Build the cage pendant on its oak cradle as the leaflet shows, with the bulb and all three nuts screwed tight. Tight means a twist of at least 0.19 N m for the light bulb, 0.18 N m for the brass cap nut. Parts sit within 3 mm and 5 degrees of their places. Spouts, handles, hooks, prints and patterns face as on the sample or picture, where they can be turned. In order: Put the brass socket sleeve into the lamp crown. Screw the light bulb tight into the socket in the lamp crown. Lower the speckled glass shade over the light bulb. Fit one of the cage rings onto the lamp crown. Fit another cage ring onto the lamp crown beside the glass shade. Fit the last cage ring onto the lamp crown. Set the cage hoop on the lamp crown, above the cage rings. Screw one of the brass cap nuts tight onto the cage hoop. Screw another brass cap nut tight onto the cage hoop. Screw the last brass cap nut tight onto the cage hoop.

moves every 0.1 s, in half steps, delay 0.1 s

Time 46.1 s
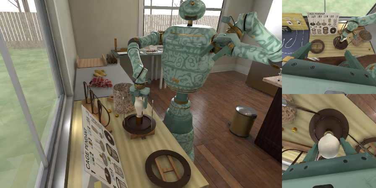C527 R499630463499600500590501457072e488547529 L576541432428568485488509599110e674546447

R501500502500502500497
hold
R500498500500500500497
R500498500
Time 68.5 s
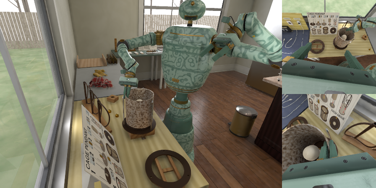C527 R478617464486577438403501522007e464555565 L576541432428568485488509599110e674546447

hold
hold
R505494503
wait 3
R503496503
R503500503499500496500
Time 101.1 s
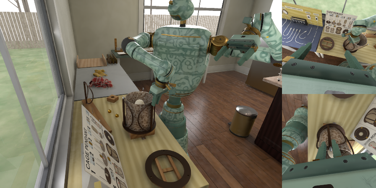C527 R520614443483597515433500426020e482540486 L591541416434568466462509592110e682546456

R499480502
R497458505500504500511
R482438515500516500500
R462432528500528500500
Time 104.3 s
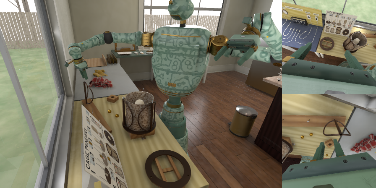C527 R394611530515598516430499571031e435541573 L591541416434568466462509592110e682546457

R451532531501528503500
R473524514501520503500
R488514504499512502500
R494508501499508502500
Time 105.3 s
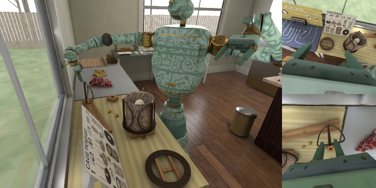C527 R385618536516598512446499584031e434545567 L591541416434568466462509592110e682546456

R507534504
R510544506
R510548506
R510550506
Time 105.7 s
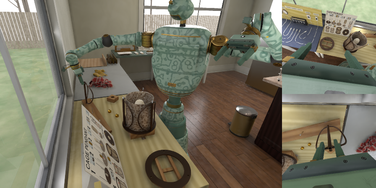C527 R386625537516598512446499584031e434546567 L591541416434568466462509592110e682546456

R509550505
R507546504
R507538504
R505520503
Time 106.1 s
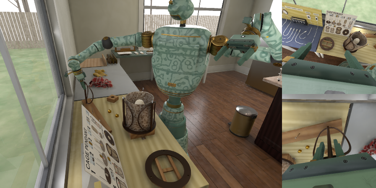C527 R388635538517598512446499584031e435550566 L591541416434568466462509592110e682546456

R502506501
hold
R500498500500500500469
hold
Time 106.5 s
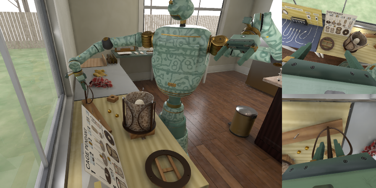C527 R388637538516598512446499584031e435551565 L591541416434568466462509592110e682546456

hold
hold
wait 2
R502478501
R500454500
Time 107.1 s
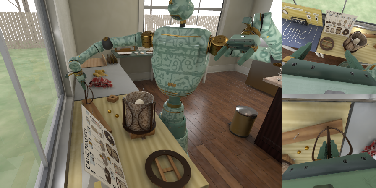C527 R388637538516598512446499584013e435551566 L591541416434568466462509592110e682546456

R500428500
R500412500
R500420500
R502442501
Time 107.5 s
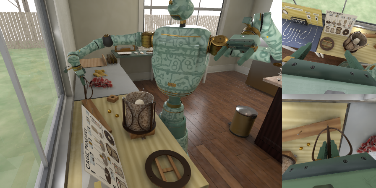C527 R388622538516598512446498584013e435545572 L591541416434568466462509592110e682546456

R500472500
R500490500
hold
hold
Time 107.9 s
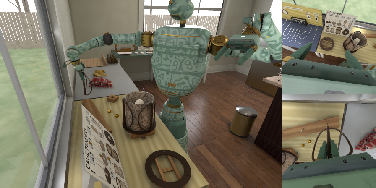C527 R388617538516598512446499584013e435544573 L591541416434568466462509592110e682546456

B499500499
B495504490
B487511473
B479519455
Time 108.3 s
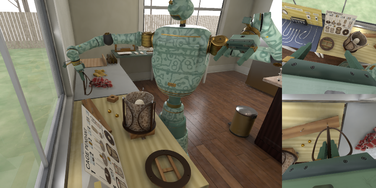C527 R388617540517598512447499585013e436544575 L590541416434568467463509592110e682546456

B472524443
B470526438
B472524442
B477520452
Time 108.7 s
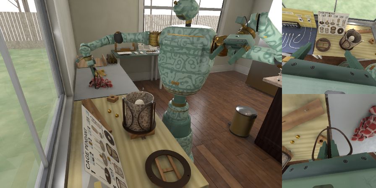C527 R404617573518598509460499592013e456544600 L584541420430568477478509597110e680546445

B484513468
R499498497 B493506486
hold
hold
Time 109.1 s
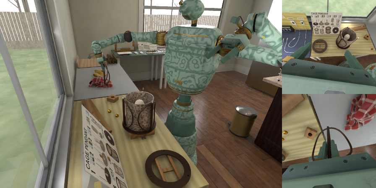C527 R417617594519598507470499595013e471544615 L581541423428567485488509599110e678546438

hold
hold
R504494501500498500500
R503492497500486500500
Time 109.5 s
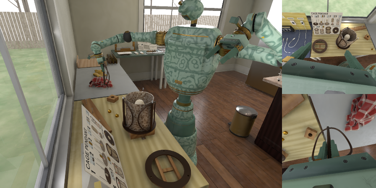C527 R416617593519598507469499595013e471544615 L580541422428568484487509599110e678546438

R504490493500474500500
R511484491500466500500
R517482486501464498500
R520480481501462498500
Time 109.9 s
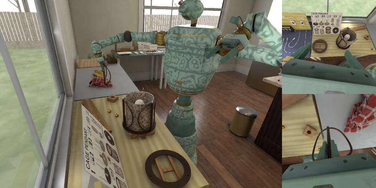C527 R417615592517598510454499589013e471544616 L580541422428568484487509599110e678546439

R521480477501462498500
R522480475500462500500
R525478472498462499500
R527478471501462498500
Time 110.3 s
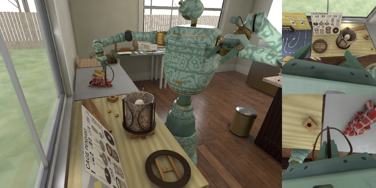C527 R421612587514598515432499573013e472543618 L580541422428568484487509599110e678546438

R527478471501462498500
R528480469500462500500
R528478469500462500500
R531478467501462498500
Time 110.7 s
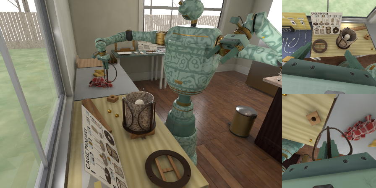C527 R426608581510598519414499551013e473542620 L580541422428568484487509599110e678546438

R531478465501462498500
R532478463500462500500
R530478463500462500500
R530478463501462498500
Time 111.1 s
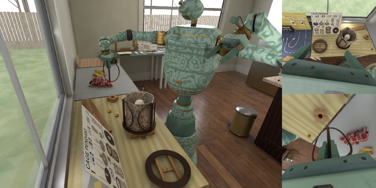C527 R433603574505598521403499525013e473541620 L580541422428568484487509599110e678546438

R532478463501462498500
R532478463500462500500
R532480463500462500500
R532478462500462500500
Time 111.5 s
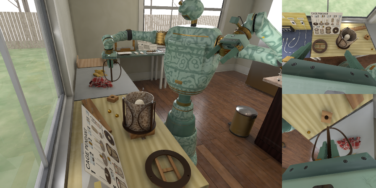C527 R439599566499598522400500497013e472540618 L580541422428568484487509599110e678546438

R534478462501462498500
R534480462501462498500
R532480462500462500500
R533478460500462500500
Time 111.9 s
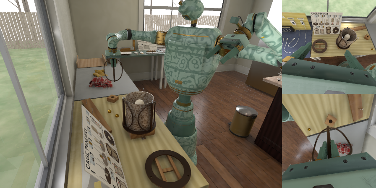C527 R446595558494598521405500469013e471539615 L580541422428568484487509599110e678546438

R533478460500462500500e492484479 Le500498500
R533480460500462500500e490482476
R535480460500462500500
R535480460500462500500
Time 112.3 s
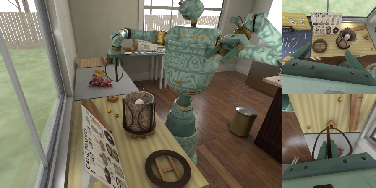C527 R452591549488598518417500444013e469537611 L580541422428568484487509599110e679546439

R534480462500462500500
R533480460500462500500
R535478458500460500500
R535480460500462500500
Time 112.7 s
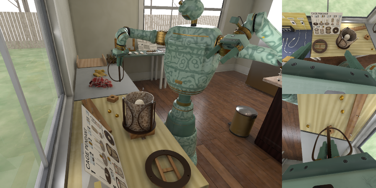C527 R459588540484598514436500423013e467534605 L580541422428568484487509599110e679546439

R535480460500462500500
R533482460500462500500
R535482460500462500500
R535480460499462502500
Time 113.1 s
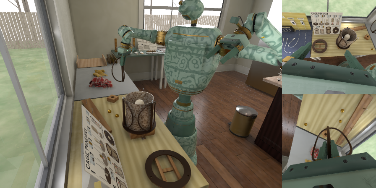C527 R466584531481598509461501408013e465531598 L580541422428568484487509599110e679546439

R533480460499462502500
R535482460500462500500
R534484462500462500500
R535482460500462500500
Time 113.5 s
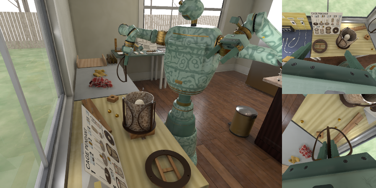C527 R474580523479598503488501401013e464528590 L580541422428568484487509599110e679546439

R535482460500462500500
R532484462499462502500
R532484462499462502500
R534484462500462500500
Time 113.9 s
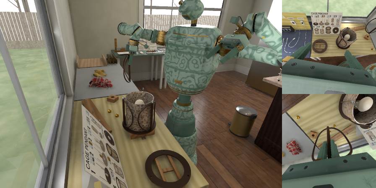C527 R481577514479598497516501401013e464525582 L580541422428568484487509599110e679546439

R534484462498462499500
R532486463498462501500
R532486463499462502500
R531486465500462500500
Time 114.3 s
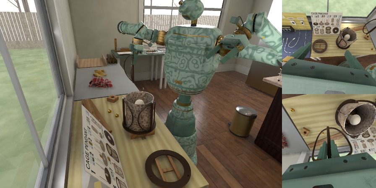C527 R488575506480598491543500410013e465523575 L580541422428568484487509599110e679546439

R531488465500462500500
R531490467500462500500
R531490467498462501500
R529492471498462499500
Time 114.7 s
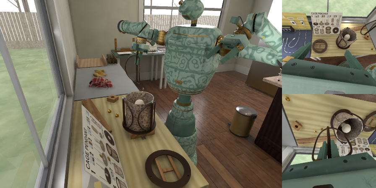C527 R494573498484598486567501425013e466521568 L580541422428568484487509599110e679546439

R527494471500462500500
R525494472500462500500
R524496476498462501500
R523500480498462501500
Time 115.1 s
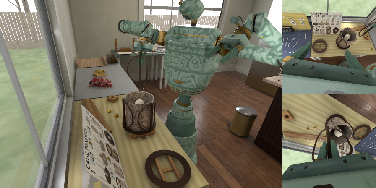C527 R500572492488598482585500447013e468520563 L580541422428568484487509599110e679546439

R520502483500464500500
R512504487500468500500
R506506493500476500500
R504504499500486500500
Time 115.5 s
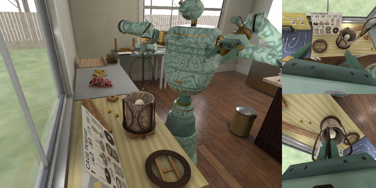C527 R504573488494598479596500471013e468521560 L580541422428568484487509599110e679546439

R502500501498492501500
R502498501
hold
R502498501500500500500
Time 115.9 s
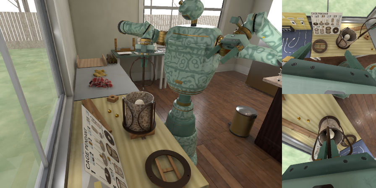C527 R504574487495597478598500479013e468521560 L580541422428568484487509599110e679546439

hold
hold
hold
R499500502
R499504502
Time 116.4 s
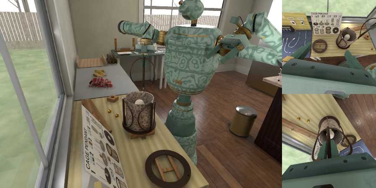C527 R504574487495597478598500479013e468522560 L580541422428568484487509599110e679546439

R499508502
R499508502
R499508502
R500508500
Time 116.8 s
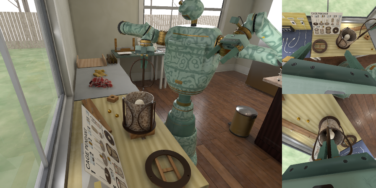C527 R504576488495597478598500479013e468522560 L580541422428568484487509599110e679546439

R500510500
R502510501
R499508502
R499508502
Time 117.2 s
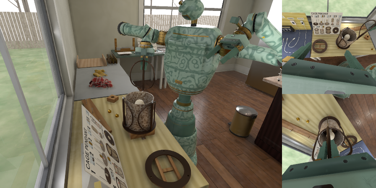C527 R504578488495597478598500479013e467524560 L580541422428568484487509599110e679546439

R500506500
R502502501
hold
hold
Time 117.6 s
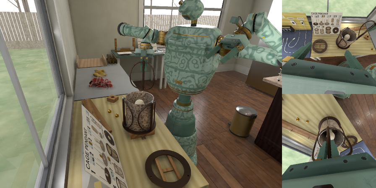C527 R504580487495597478598500479013e467525560 L580541422428568484487509599110e679546439

hold
R499520502
R499546502
R499568502
R502576501
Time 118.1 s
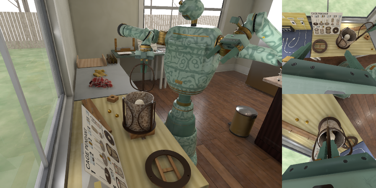C527 R504584488495597478598500479013e467527560 L580541422428568484487509599110e679546439

R502580501
R501580502
R501580502
R502580501
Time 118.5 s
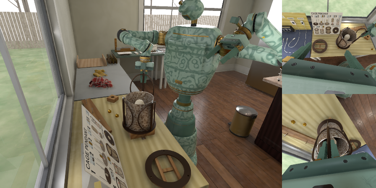C527 R504602488495597478598500479013e466536558 L580541422428568484487509599110e679546439

R502582501
R501578502
R499566502498498499500
R499552502
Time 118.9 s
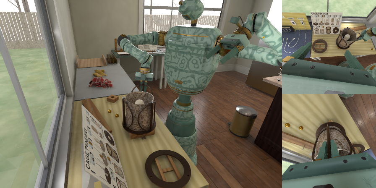C527 R505619488495597478598500479013e467546557 L580541422428568484487509599110e679546439

R500534500
R502522501
R502508501
R501502502500500500510
